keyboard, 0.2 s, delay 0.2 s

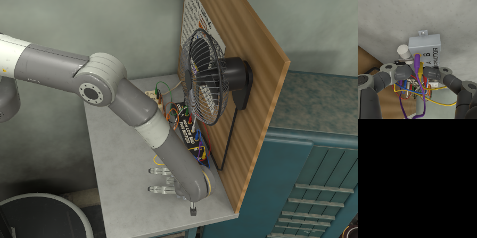R 112 1155 796, -1 81 59, -100 0 -3, 19, tips 0 -22 158, 30 125 157, 0 20 160, -30 124 157. Base. Camera 1211, 5 73 68, 100 -7 0

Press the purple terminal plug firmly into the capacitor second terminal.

> r6 s3 x1
